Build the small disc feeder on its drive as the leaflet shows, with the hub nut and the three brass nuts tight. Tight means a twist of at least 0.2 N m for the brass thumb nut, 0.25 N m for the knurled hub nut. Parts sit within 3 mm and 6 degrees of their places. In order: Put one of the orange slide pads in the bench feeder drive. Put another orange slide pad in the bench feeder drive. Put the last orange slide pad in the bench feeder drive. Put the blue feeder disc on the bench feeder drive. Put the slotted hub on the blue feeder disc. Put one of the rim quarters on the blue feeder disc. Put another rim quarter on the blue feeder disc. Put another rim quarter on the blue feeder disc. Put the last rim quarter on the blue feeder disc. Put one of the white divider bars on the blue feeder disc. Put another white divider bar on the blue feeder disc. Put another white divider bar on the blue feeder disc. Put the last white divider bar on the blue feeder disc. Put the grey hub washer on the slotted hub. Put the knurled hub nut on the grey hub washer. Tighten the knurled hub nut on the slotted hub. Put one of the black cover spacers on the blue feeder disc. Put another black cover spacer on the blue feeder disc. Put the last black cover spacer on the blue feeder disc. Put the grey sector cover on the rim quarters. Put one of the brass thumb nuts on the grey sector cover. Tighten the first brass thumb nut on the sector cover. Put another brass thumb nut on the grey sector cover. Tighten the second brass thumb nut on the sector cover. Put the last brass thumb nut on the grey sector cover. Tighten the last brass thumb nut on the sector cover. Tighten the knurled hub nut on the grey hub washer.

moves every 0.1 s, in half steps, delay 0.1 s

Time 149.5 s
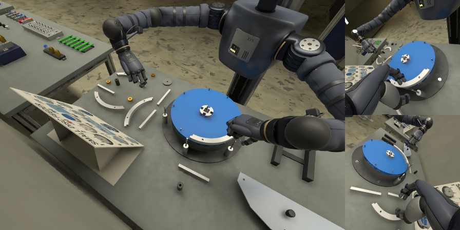C553 R461624385501600500566499425027t515527624i524569625m506570625r490541565l479539559e477588470 L561618314499600501559501419032t515477624i524430625m506430625r490460566l478461559e646594307

R460590480501478503500 L550500471501468498500
R475594487501480503500 L548500472498470499500
R487580495499484502500 L540498478498474499500
R494558500499488502500 L529500483500482500500
R497536501 L518500489500488500500
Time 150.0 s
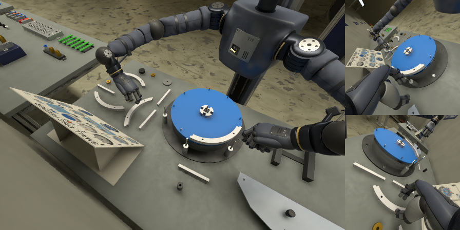C553 R455645382500600500578500437031t515524625i524570626m506570626r490540566l478539560e480597457 L572618307499600500577501437032t515477624i524430625m506430625r490460566l478460559e661590312

R500522500500496500500 L510500495
L505500498501498498500
R500502500
hold
hold
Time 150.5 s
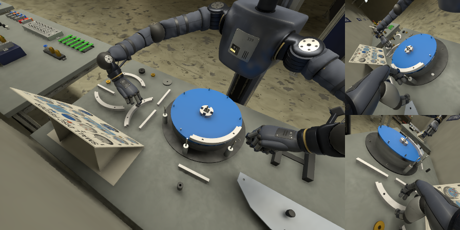C553 R455648382500600500579500439031t515524625i524570626m506570626r490540566l478539560e480598456 L574618306500600500579500439032t515477624i524430625m506430625r490460566l478460559e663590313

R500512500499500502500
R501526498
R501534498
R500532500502500501500
R500526500
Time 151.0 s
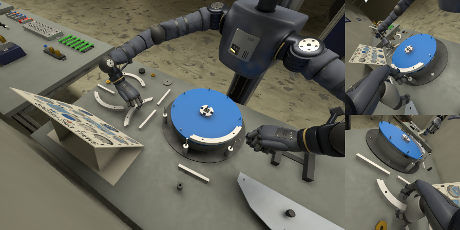C553 R455654382499600500579501439031t515524625i524570626m506570626r490540566l478539560e481601455 L574618306500600500579500439032t515477624i524430625m506430625r490460566l478460559e663590313

R500518500t500505500i500495500m500495500
R500510500t500513500i500487500m500488500
R500502500t500504499i500497499m500498499
Rt501511497i499494498m500495498r500500499l501500498
Rt502519493i498491496m499493496r500500497
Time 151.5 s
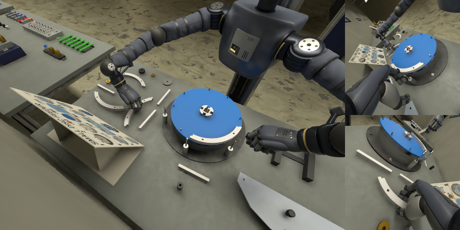C553 R455657382499600501579501439018t515531624i524563625m506564625r490540566l479539559e482602454 L574618306500600500579500439032t515477624i524430625m506430625r490460566l478460559e663590313

Rt502524491i498487496m499489495l501500497
Rr500500497
Rm500489496r500500497l501500497
Rr500500497
Rr500500497l500500498
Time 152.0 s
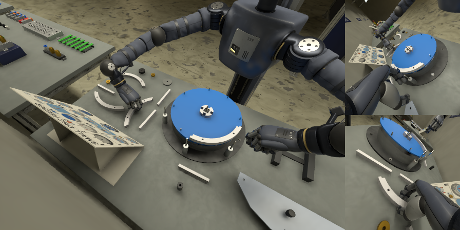C553 R455657382499600500579501439014t515533624i523562625m506562625r490540561l479539555e482602454 L574618306500600500579500439032t515477624i524430625m506430625r490460566l478460559e663590313

Rr500500497l500500498
hold
Rr500501498l500501498
R500494500
R500472500500498500500e497480503
R502444501500494500500m499489495r499501499l500501499e493466502
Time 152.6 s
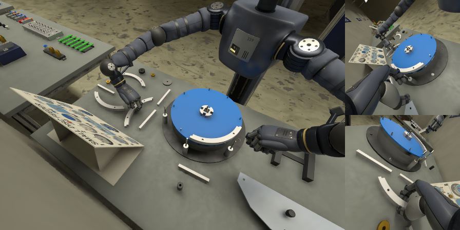C553 R455656382499600501579501439014t515533624i523562625m506563625r491541557l479540552e481600454 L574618306500600500579500439032t515477624i524430625m506430625r490460566l478460559e663590313

R505418498500486500500
R510406495500478500500
R519400488500474500500r500502499l500501499
R529404485500474500500
R540412476500474500500
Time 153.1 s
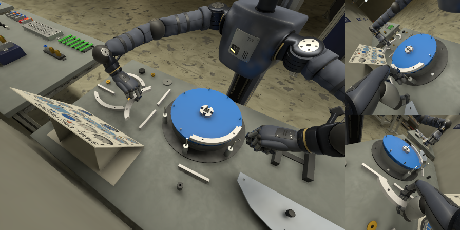C553 R458630379499600500590501455014t515533624i523563625m506562625r490543556l478542551e481589449 L574618306500600500579500439032t515477624i524430625m506430625r490460566l478460559e663590313

R553424470501474498500e515456463
R566442462501474498500
R575458454500474500500
R583478450500474500500
R585490449500474500500
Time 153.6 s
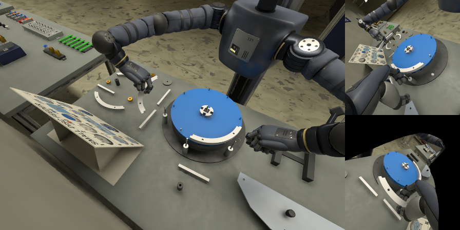C553 R474616370499600500597501476014t515533624i523563625m506562625r490543556l478542550e486581439 L574618306500600500579500439032t515477624i524430625m506430625r490460566l478460559e663590313

R585502449500474500500
R585510449501474498500e532502450
R582524452501474498500e534506450
R574536458498476499500
R552546472498480499500
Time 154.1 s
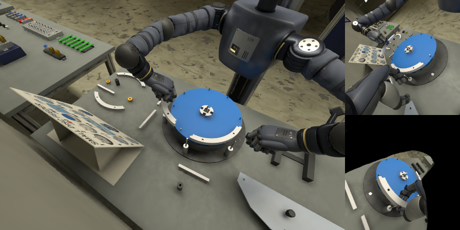C553 R497620357499600500600501501014t515533624i523563625m506562625r490543556l478542550e494584426 L574618306500600500579500439032t515477624i524430625m506430625r490460566l478460559e663590313

R527546484500484500500t501521492
R508536494500490500500
R503520499
R502510501
hold
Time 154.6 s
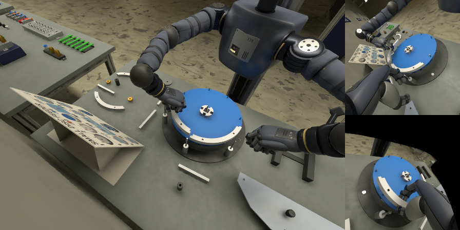C553 R503629354499600500599501511014t515533624i523562625m506562625r490543556l478542550e497588422 L574618306500600500579500439032t515477624i524430625m506430625r490460566l478460559e663590313

hold
hold
Rt502521492m500488494
hold
hold
R497500501499498496500
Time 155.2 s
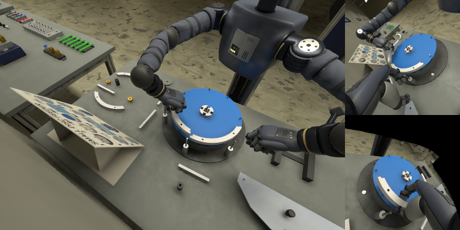C553 R503629354499600500599501511014t515533624i523562625m507562624r490543556l478542550e497588423 L574618306500600500579500439032t515477624i524430625m506430625r490460566l478460559e663590313

R494504500500496489500
R496508499500498489500
R498510499
R501510503
R501508503
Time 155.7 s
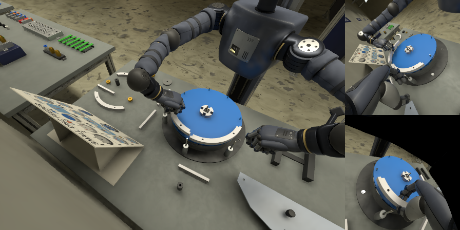C553 R502632354505600499599495512014t515533624i523562625m507562624r490543556l478542550e498590421 L574618306500600500579500439032t515477624i524430625m506430625r490460566l478460559e663590313

R502506501
R502506501
R502510501
R500510500
R500510500
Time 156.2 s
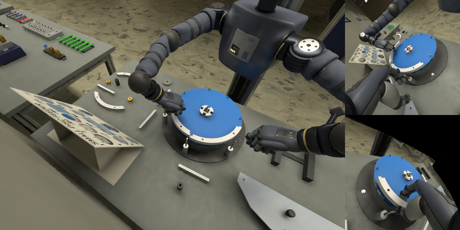C553 R503634354505600499599495512014t515533624i523562625m507562624r490543556l478542550e498591421 L574618306500600500579500439032t515477624i524430625m506430625r490460566l478460559e663590313

R499510502
R499510502
R497506501
hold
R500500500
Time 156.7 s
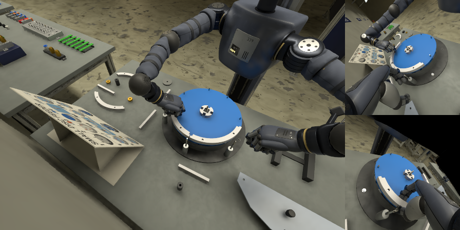C553 R503636354505600499599495512014t515533624i523562625m507562624r490543556l478542550e498592421 L574618306500600500579500439032t515477624i524430625m506430625r490460566l478460559e663590313

hold
Rt502518494i499490497m499489495
R499500502t501508498i500496499m500495498
Rt500499500i500501500m500501500
Rt500498500i500502500m500502500
Rt500497500i499503500m500503500
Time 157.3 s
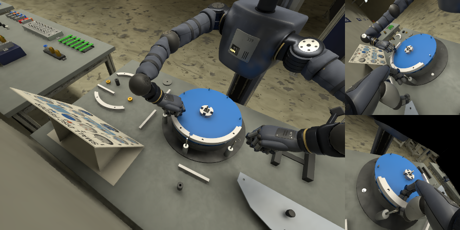C553 R503636354505600499599495512018t515531624i524564625m507564625r490543556l478542550e498592421 L574618306500600500579500439032t515477624i524430625m506430625r490460566l478460559e663590313

Rt500497500i500503500m500503500
R500500500t500494500i500505500m500505500r500498504l500498503
Rr500499503l500499503
Rt500496500r500498507l501498506
R500498500r500500504l501499503
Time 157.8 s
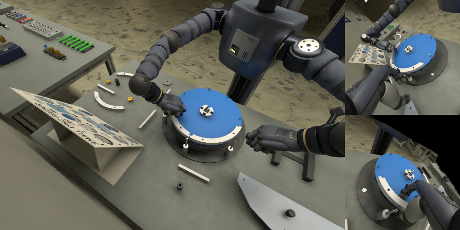C553 R503636354505600499599495512030t515525624i523570625m507570625r490541560l478540554e498592421 L574618306500600500579500439032t515477624i524430625m506430625r490460566l478460559e663590313

R500476500r500500504
R500448500r500500502l500500502
R495428509500508500500r500500502e485462514
R486422521500518500500e466462537
R474436540500526500500r500499501l500500502e452476564
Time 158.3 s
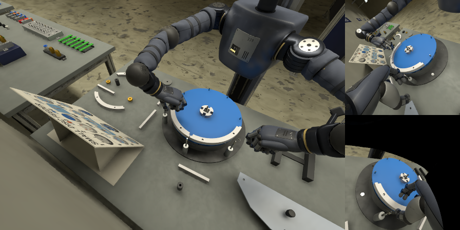C553 R501622356505600499600496506031t515524624i523570625m507570625r490541565l478539558e495585425 L574618306500600500579500439032t515477624i524430625m506430625r490460566l478460559e663589313

R464460555500534500500r500499501
R459478564502538501500r500499501l501500501
R458488566500536500500
R458496566500536500500
R456498565500538500500e468504599
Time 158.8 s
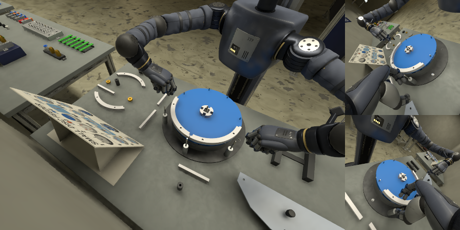C553 R490616372503600498596496473031t515524624i523570625m507570625r490540566l479539559e481587450 L574618306500600500579500439032t515477624i524430625m506430625r490460566l478460559e663590313

R456500565500538500500
R455500567500536500500
R457500568503536499500
R456498565502536501500
R456500565502536501500e501498589
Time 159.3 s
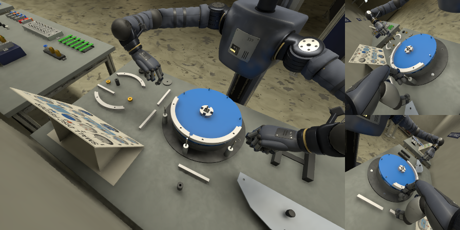C553 R477616391502600498579497439031t515524624i523570625m507570625r490540566l479539559e477588475 L574618306500600500579500439032t515477624i524430625m506430625r490460566l478460559e663590313

R456500565500536500500e505496589
R456500565500538500500
R456500565502538501500
R458500566502536501500
R458500566500536500500
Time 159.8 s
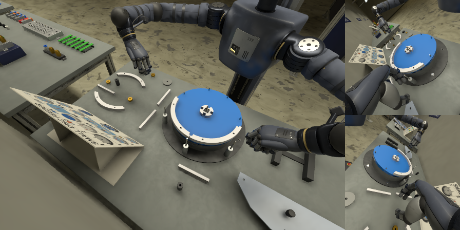C553 R466616407501600498556498417031t515524624i523570625m507570625r490540566l479539559e479587496 L574618306500600500579500439032t515477624i524430625m506430625r490460566l478460559e663590313

R456500565500536500500
R456500565502536501500
R456504565502536501500e524494559
R458506566502538501500e526492558
R459514564500538500500e528498554
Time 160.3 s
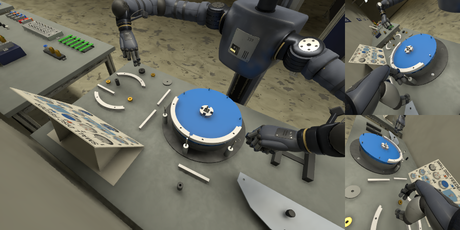C553 R453617427500600499521499402031t515524624i523570625m507570625r490540566l479539559e485587514 L574618306500600500579500439032t515477624i524430625m506430625r490460566l478460559e663590313

R459522562500536500500e527500550
R461536556503536499500
R465546551502538501500
R472558543500538500500
R477564534500536500500
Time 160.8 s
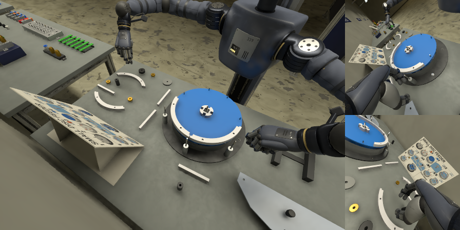C553 R444628439500600499489499401031t515524624i523570625m507570625r490540566l479539559e493588526 L574618306500600500579500439032t515477624i524430625m506430625r490460566l478460559e663590313

R483570526502536501500
R488574517502536501500
R492564510500532500500
R498550506500524500500
R499532502500516500500
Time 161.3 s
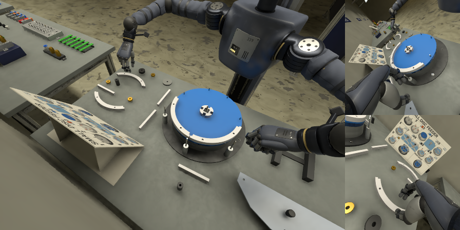C553 R441645444501600500460500408031t515524624i523570625m507570625r490540566l479539559e496590530 L574618306500600500579500439032t515477624i524430625m506430625r490460566l478460559e663590313

R500520500500510500500
R500510500
R500504500
hold
R500500500
hold
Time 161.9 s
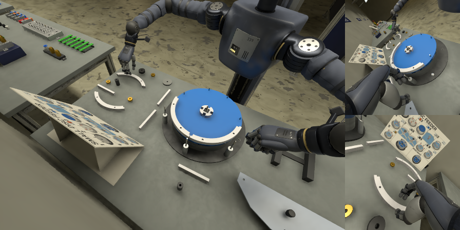C553 R441648444501600500456500410031t515524624i523570625m507570625r490540566l479539559e496590530 L574618306500600500579500439032t515477624i524430625m506430625r490460566l478460559e663590313

hold
R502512501499502502500
R503526499501502503500
R503534499
R503532499
R502526501
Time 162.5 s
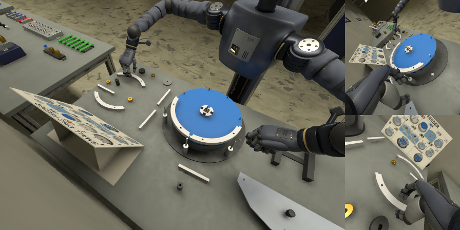C553 R441654444500600500455500410031t515524624i523570625m507570625r490540566l479539559e496591530 L574618306500600500579500439032t515477624i524430625m506430625r490460566l478460559e663590313

R500518500t500503501i500496500m500497501
R499510502t500511501i500488500m500489501
R499502502500502500500t500511500i500488500m500488500
Rt500505499i500497499m500497499
R500500500500498500500t501511496i499496498m499497497r500500498l500500499
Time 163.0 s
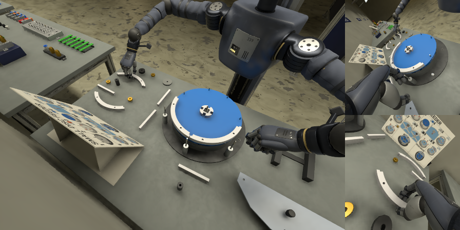C553 R441657444500600500455500411017t515530625i524562626m507563626r490540566l479539559e496592529 L574618306500600500579500439032t515477624i524430625m506430625r490460566l478460559e663590313

R500500500500498500500t502521492i498492496m499493495r500500497l500500497
R500498500500502500500t503524491i498489496m499489495r500500497
Ri498488496r500500497l501500497
R500498500500500500500i499487495m500488495r500500497
Rr500500497l501501498
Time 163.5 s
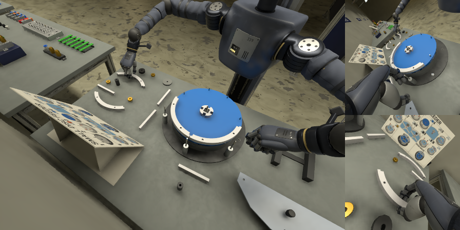C553 R441657444500600500455500411014t515533624i524562625m507562625r490540561l479540555e496592529 L574618306500600500579500439032t515477624i524430625m506430625r490460566l478460559e663590313

Rr500500497l500500498
hold
Rt502523491i497488496r500501498l500500498
R501494498
R501470498500498500500
R504442499500494500500t503523491r499501499l500501499
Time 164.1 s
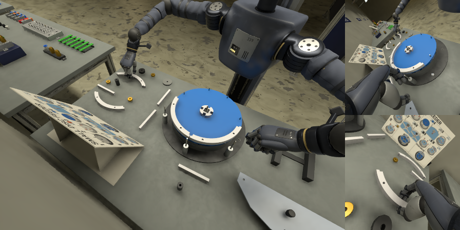C553 R441656444500600501455500411014t515533624i523562625m507562625r491541558l479540552e496591529 L574618306500600500579500439032t515477624i524430625m506430625r490460566l478460559e663590313

R515418494500488500500
R529406485500482500500
R546414472500480500500r500501499l500501499
R564430461500480500500
R580452454498480499500e493488495
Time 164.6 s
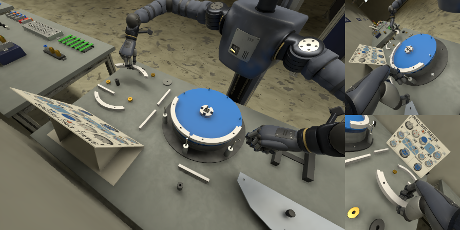C553 R449635439499600500468500405014t515533624i523562625m507562625r490542556l478542551e496588530 L574618306500600500579500439032t515477624i524430625m506430625r490460566l478460559e663590313

R587470452500480500500e493490491
R590484449500480500500e488496485
R591492447499480497500
R591498447499480497500
R591500447500478500500
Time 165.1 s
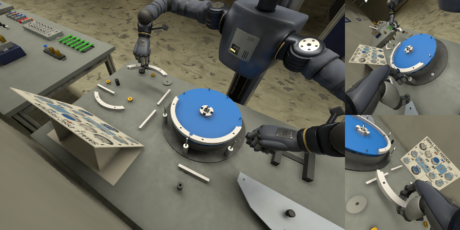C553 R475628425499600500488500401014t515533624i523562625m507562625r490542556l478542551e493588526 L574618306500600500579500439032t515477624i524430625m506430625r490460566l478460559e663590313

R592500447500478500500
R592500447501480498500
R592500447501480498500e467498448
R591498447498480499500e468500440
R591498447498480499500e467504429
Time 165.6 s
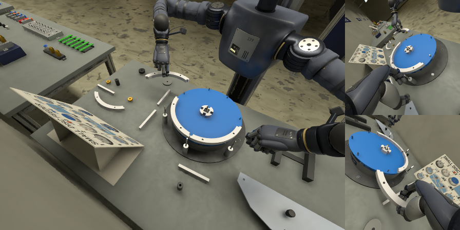C553 R498629412499600500506501400014t515533624i523562625m507562625r490542556l478542551e485589513 L574618306500600500579500439032t515477624i524430625m506430625r490460566l478460559e663590313

R592498447500480500500e466506420
R592500447500480500500e469504413
R588498448500480500500e473502406
R574500458498482499500e483502422
R555500468498488499500
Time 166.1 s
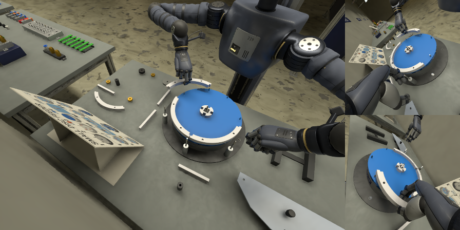C553 R522629398499600500524501403014t515533624i523562625m507562625r490542556l478542551e478590490 L574618306500600500579500439032t515477624i524430625m506430625r490460566l478460559e663590313

R534502482501492498500
R518506491
hold
R500502500498500499500
R500500500
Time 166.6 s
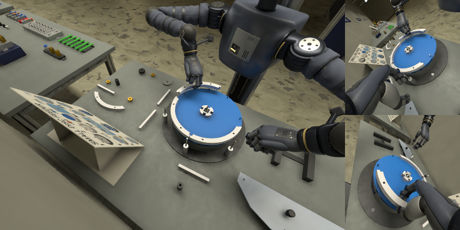C553 R529629394500600500529501404014t515533624i523562625m507562625r490542556l478542551e477590484 L574618306500600500579500439032t515477624i524430625m506430625r490460566l478460559e663589313

hold
hold
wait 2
R499500502498500499500
R499504504497498497500
R499506504497498497500
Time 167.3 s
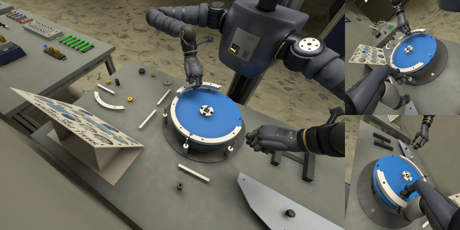C553 R529630394500600499529499404014t515533624i523562625m507562625r490542556l478542551e477591485 L574618306500600500579500439032t515477624i524430625m506430625r490460566l478460559e663589313

R499508502499498497500
R502510501
R501508498
R501506498
R500508500
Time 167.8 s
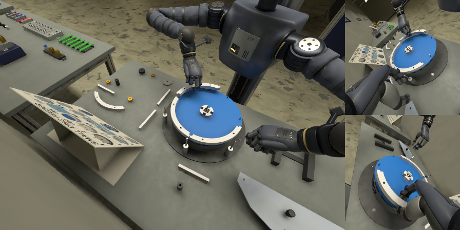C553 R529632394502600498531498405014t515533624i523562625m507562625r490542556l478542551e478593486 L574618306500600500579500439032t515477624i524430625m506430625r490460566l478460559e663589313

R500510500
R500510500
R502510501
R501512503
R499510502t502522492m498489496r500501499
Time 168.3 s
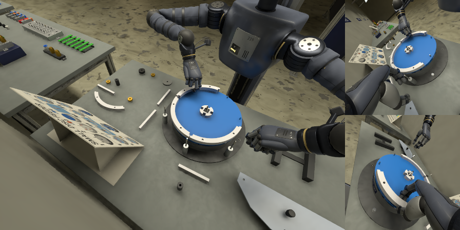C553 R529635394502600498531498405014t515533624i523562625m507562625r490542556l478542551e478594486 L574618306500600500579500439032t515477624i524430625m506430625r490460566l478460559e663589313

hold
hold
hold
Rt502518494i499489497m500491497
R499500502t501507498i500496499m500496499
Rt500499500i500501500m500501500
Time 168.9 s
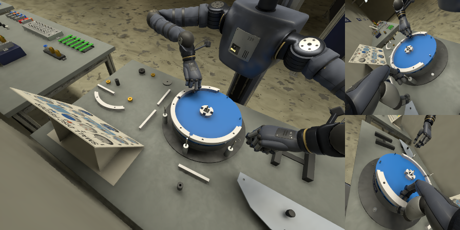C553 R529636394502600498531498405016t515532624i524563626m506563626r490543556l478542551e478595486 L574618306500600500579500439032t515477624i524430625m506430625r490460566l478460559e663589313

Rt500498500i499502500m500502500
R500500500t500497500i499503500m500503500
R500500500t500496500i500503500m500504500
Rt500494500i500505500m500505500r500499502l500499501
Rt500495500r500498506l501498505
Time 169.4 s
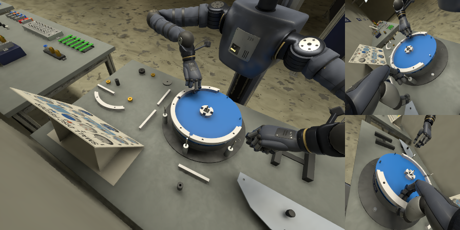C553 R529636395502600498531498405028t515526624i523569626m506569626r490542557l478541551e478595486 L574618306500600500579500439032t515477624i524430625m506430625r490460566l478460559e663589313

Ri501503500r500499504l500498504
R497492501r500499506l501498504
R489470500500502500500r500499505l500499504
R471454498500506500500r500499505
R436466495500514500500r500500502l500500503
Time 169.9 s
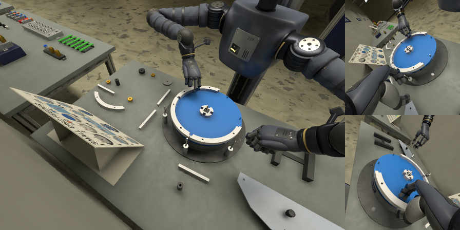C553 R524630394502600498527498404031t515524624i524571626m506570626r490540565l478539558e478592487 L574618306500600500579500439032t515477624i524430625m506430625r490460566l478460559e663589313

R407484493500520500500r500500501
R394496493500520500500
R393500492500520500500
R393500492502522501500e502494518
R393500492501522503500e501490509
